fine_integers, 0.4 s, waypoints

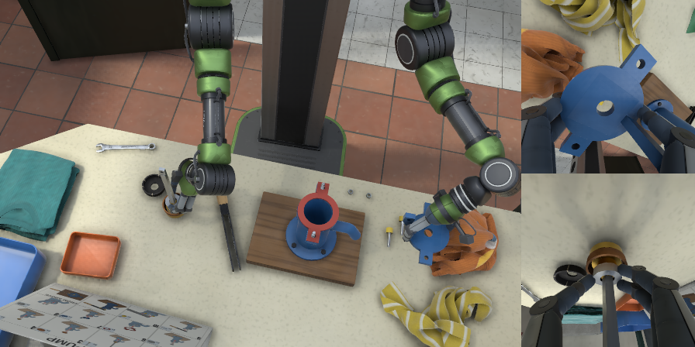R 533 -248 57, 21 -43 -88, 90 43 1, 30, tips 0 -27 145, 12 21 146, -12 19 145. L 552 371 160, 12 -17 -98, 48 -85 20, 66, tips 0 43 143, 12 -41 145, -12 -39 145. Camera 1038 64 1277, -45 -8 -89, -18 98 1
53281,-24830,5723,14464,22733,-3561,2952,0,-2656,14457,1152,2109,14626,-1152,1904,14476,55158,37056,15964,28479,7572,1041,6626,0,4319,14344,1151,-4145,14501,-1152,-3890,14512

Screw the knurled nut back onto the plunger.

52857,-25034,5396,14965,22633,-3827,1472,0,-1366,14152,1151,741,14211,-1152,1133,14351,55064,37012,16236,28480,7566,1063,5145,0,1413,13734,1151,-2062,14275,-1152,-2343,14354
